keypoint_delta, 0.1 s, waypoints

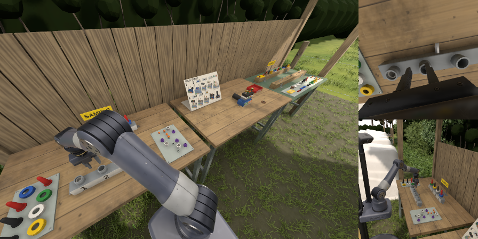R -460 614 322, 0 100 0, 79 0 62, 36. Base. Camera 1578, 0 67 74, 100 0 0

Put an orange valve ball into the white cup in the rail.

R570510570504500496496500504 B501500500
